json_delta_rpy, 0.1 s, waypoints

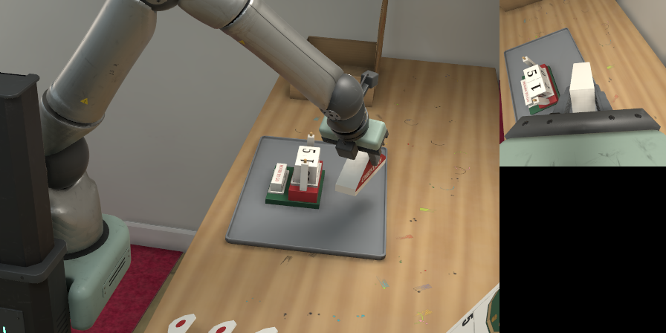R 290 -505 148, 62 -18 -77, -28 -96 0, 40. Base. Camera -1031 -563 805, 87 18 -47, 22 -98 2

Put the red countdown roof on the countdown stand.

{"arm": {"position": {"x": 9.5, "y": -5.0, "z": 12.7}, "rotation": {"roll": 0.0, "pitch": 0.0, "yaw": -13.5}, "grip": 0.27}, "base": {"forward": -0.4, "left": 0.0, "turn_left": 0.0}}
